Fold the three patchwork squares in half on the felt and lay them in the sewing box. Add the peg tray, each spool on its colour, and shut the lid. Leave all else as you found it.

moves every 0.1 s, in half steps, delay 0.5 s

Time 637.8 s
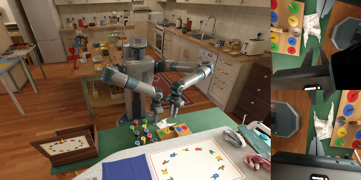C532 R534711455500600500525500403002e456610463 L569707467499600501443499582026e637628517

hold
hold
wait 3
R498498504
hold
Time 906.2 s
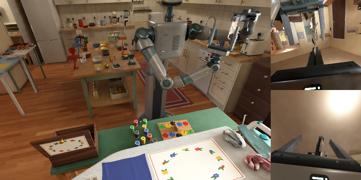C532 R640546495506400504558500419126e557648495 L645538489419500441559500419002e733588588

hold
hold
R502494499500500500484
R508492495500500500464
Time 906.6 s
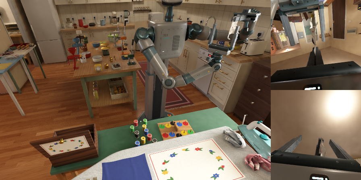C532 R640545494500400500558500419126e562648499 L645538489419500441559500419002e733588588

R515488490e515476483
R519486488500500500475e516468476
R519484485
R519484485500500500481
R518486487
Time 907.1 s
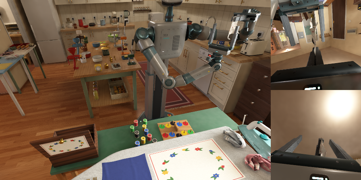C532 R640545494499400500558500419110e562648500 L645538489419500441559500419002e733588588

R515488490e516474485
R508490495
R503494498
hold
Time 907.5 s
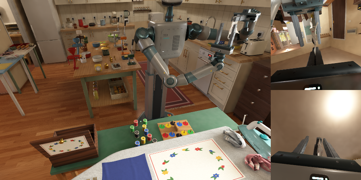C532 R643543492499400500558500419065e565644497 L645538489419500441559500419002e733588588

R497498502500500500482
hold
hold
hold
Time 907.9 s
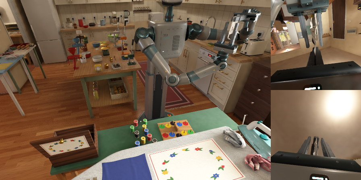C532 R646542490499400500558500419045e567640495 L645538489419500441559500419002e733588588

R497498502500500500491
hold
R497498502500500500491
hold
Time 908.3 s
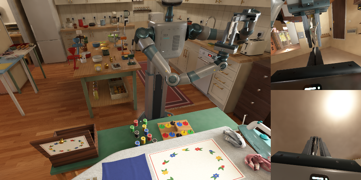C532 R646541490499400500558500419027e567640494 L645538489419500441559500419002e733588588

R497496502500500500497
hold
R497498502500500500495
hold
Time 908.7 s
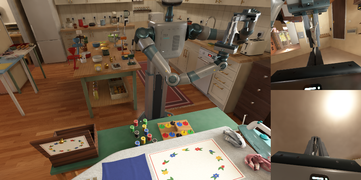C532 R646541490500400500558500419018e567640495 L645538489419500441559500419002e733588588

L495498503
hold
hold
hold
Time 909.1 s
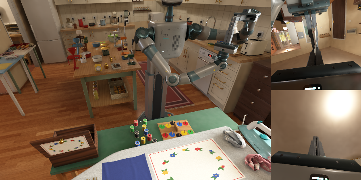C532 R646541490500400500558500419002e567640495 L645538489419500441559500419002e733588588

L495498503500502500511
hold
hold
hold
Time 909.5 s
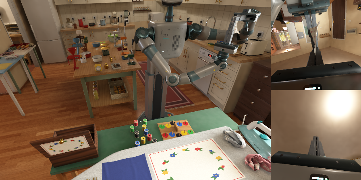C532 R646541490500400500558500419002e567640495 L645538489419500441559500419002e733588588

L497498502500500500529
hold
hold
hold
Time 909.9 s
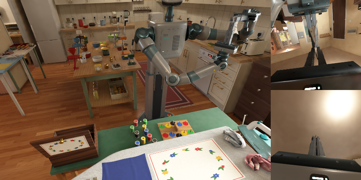C532 R647541490500400500558500419002e567640495 L645538489419500442558500419013e733588587

L496498500499500498528
hold
hold
hold
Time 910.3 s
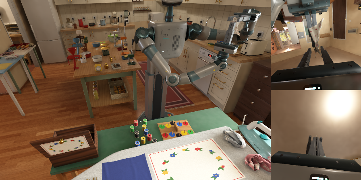C532 R647541490500400500558500419002e567640495 L645538489419499442558500419042e733588587

R495496503498500501500 L497496502500500500524
R497496502495500503500
R498498504493500507500 L497496502500500500521
R500498504488500515500
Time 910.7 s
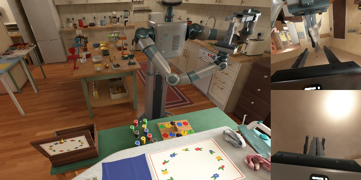C532 R647541490500400500558500419002e567640495 L645538489419500442558500419070e733588587

R502498506485500521500 L496498500500500500510
R504498507481500526500
R503498508480500529500
R504500507479500530500e440472439 L495498503
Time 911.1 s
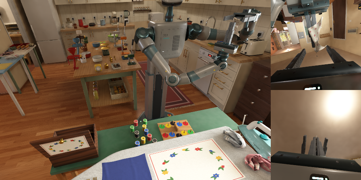C532 R646541490500400500558500419002e567640494 L645538489419500442558500419094e733588587

R505500508479500530500e438466435 L495500503
R505500508475500532500 L495502503
R505500508475500535500 L497504502
R505502508473502536500 L497506502
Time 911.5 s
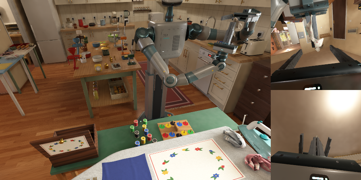C532 R647541490510401508558500419002e561639488 L645538489419500442558500419126e733588587

R505502508474500538500 L497508502
R505502508473500539500 L497508502
R505502508473500539500 L497510502
R505504508473500539500e432396434 L497510502
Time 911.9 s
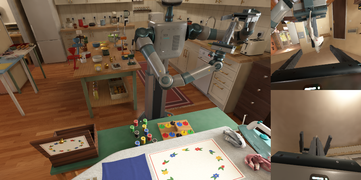C532 R649541491527406520558500419002e550635478 L645538489419500442558500419126e733588587

R503506508473500536500e435388439 L495512503
R503506508473500536500 L495514503
R502506506473500536500 L497518502
R503506505473500536500 L497522502
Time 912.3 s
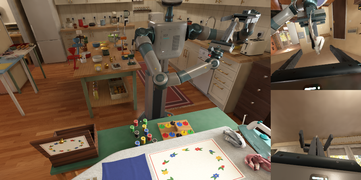C532 R650542492545417533558500419002e539625467 L645539489419500442558500419126e733589588

R502506506474500538500 L497526502
R500506504474502538500 L497530502
R500506504473502536500 L498534504
R499506503474500533500 L497536502
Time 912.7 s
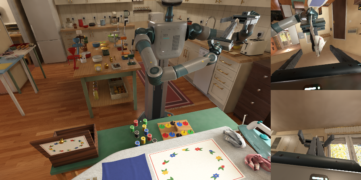C532 R652543493561434544558500419002e528608457 L645541489419500442558500419126e733589590

R499506503477500531500 L497538502
R499504503480500529500 L497538502
R498504501484502524500e488388510 L497536502
R497502502486500519500 L492536505
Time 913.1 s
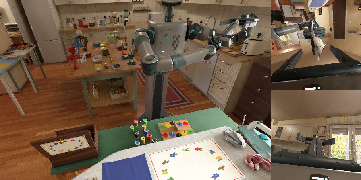C532 R653544494573455552559500419002e519587451 L645546488419499442558500419126e732591592

R497502502488500515500 L486536509
R497500502490500514500 L480540513
R497500502490500514500 L474540514
R497500502491500513500 L469542518
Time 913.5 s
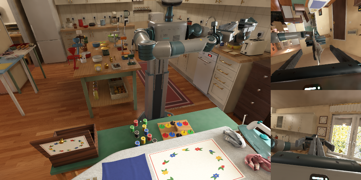C532 R653546494579476557559499419002e515565450 L645552488419499442558500419126e732594594

R497500502493500511500 L465540520
R497502502494500509500 L465536520
R495500503494500509500 L467532519
R495500503 L472524515
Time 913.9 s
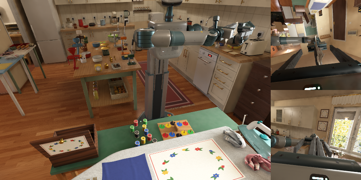C532 R653547494581488558558499419002e513551452 L644558489419499442558500419126e731597597

L480518513
R497500502498500501500
L492504505
hold
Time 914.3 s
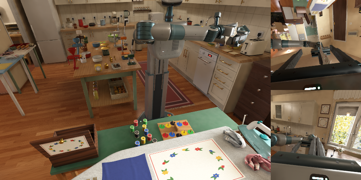C532 R653547494581496558558500419002e513543454 L639565492419499442558500419126e730599600

hold
hold
hold
hold
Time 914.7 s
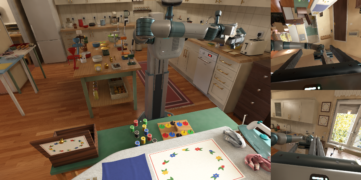C532 R653547494581499558558500419002e513540455 L635569494419500442558500419126e730599601

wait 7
L496496493
L495494482500500500489
L494488468
L491482460500500500477
L491472456
L492464453500498500480
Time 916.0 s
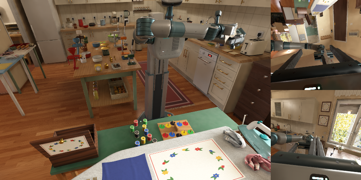C532 R653547494581500558558499419002e513540455 L635569494419500442558500419126e730599601

L491460460
L493458467499498498483
L494462480
L496468490500500500500
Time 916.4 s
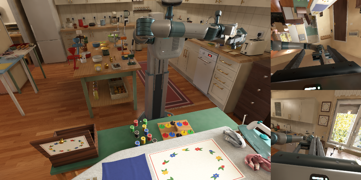C532 R653547494581500558558499419002e513540455 L635568489419499442558500419095e730599596

R495498503 L496478498
hold
hold
L497496502500500500484
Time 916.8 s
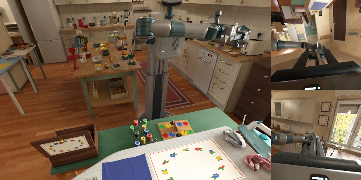C532 R653547494581500558558500419002e513540455 L634562482419500441559500419058e731598586

hold
L497498502
hold
L497498502499500498486
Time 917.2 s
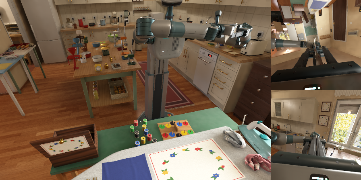C532 R653547494581500558558499419002e513540455 L634558480419500442558500419058e731597582

hold
L497498502500500500490
L495498503500500500500
L495498503500500500492
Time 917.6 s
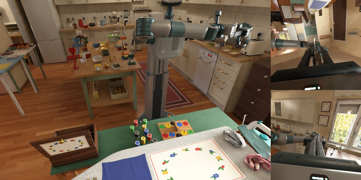C532 R653547494581500558558499419002e513540455 L634558480419500442558500419042e731597582

hold
L497498502
hold
L497498502500500500497
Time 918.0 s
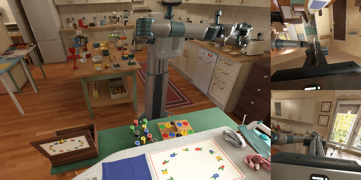C532 R653547494581500558558499419002e513540455 L634558480419500442558500419018e731597582

hold
L497498502500500500495
hold
hold
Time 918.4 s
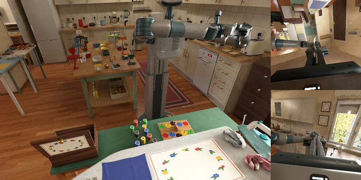C532 R653547494581500558558499419002e513540455 L634558481419500442558500419010e731597582

hold
hold
hold
R497494502
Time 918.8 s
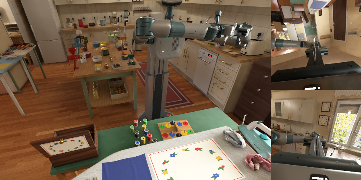C532 R653547494581500559559500419002e513540455 L634558480419500442558500419002e731597582

R497490502
R497486502
R497486502
R497484502
R497484502
hold
R496490500
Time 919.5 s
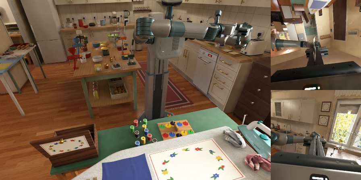C532 R653547494581500559559500419002e513540455 L634558480419500442558500419002e731597582

hold
hold
R496490500
R496486500
